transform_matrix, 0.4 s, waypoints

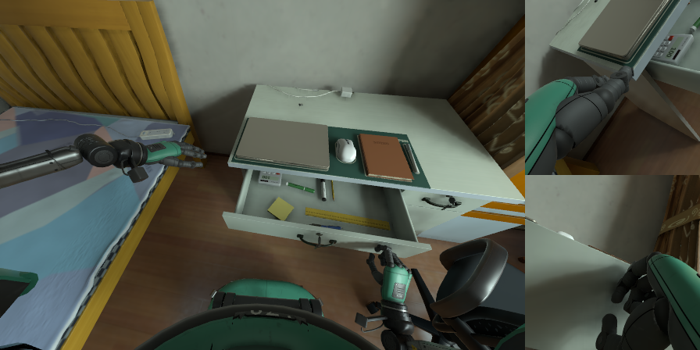R 301 -338 658, 88 3 -47, 46 -23 86, 6, tips 18 31 107, 18 61 107, 7 43 74, -10 40 66, -21 39 59. L 464 285 820, 8 -6 -100, -82 57 -10, 27, tips 69 -87 87, 32 -125 114, 6 -134 119, -20 -126 113, -44 -106 98. Base. Head 4 46. Camera 141 6 1263, 59 5 -81, 7 -100 -1
right matrix: 0.077 0.461 0.884 0.301 0.973 -0.229 0.035 -0.338 0.219 0.857 -0.466 0.658; gripper: 0.006; thumb: 0.018 0.031 0.107; index: 0.018 0.061 0.107; middle: 0.007 0.043 0.074; ring: -0.010 0.040 0.066; little: -0.021 0.039 0.059
left matrix: -0.569 -0.818 0.080 0.464 -0.822 0.567 -0.055 0.285 0.000 -0.097 -0.995 0.820; gripper: 0.027; thumb: 0.069 -0.087 0.087; index: 0.032 -0.125 0.114; middle: 0.006 -0.134 0.119; ring: -0.020 -0.126 0.113; little: -0.044 -0.106 0.098
base: 0.000 0.000 0.000
head: 0.067 0.795

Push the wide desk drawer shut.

right matrix: 0.108 0.447 0.888 0.380 0.968 -0.249 0.008 -0.348 0.225 0.859 -0.460 0.654; gripper: 0.009; index: 0.017 0.067 0.111; middle: 0.007 0.044 0.073; ring: -0.010 0.040 0.065
left matrix: -0.569 -0.818 0.078 0.465 -0.822 0.567 -0.054 0.285 0.000 -0.095 -0.995 0.819; index: 0.032 -0.128 0.110; little: -0.045 -0.106 0.098
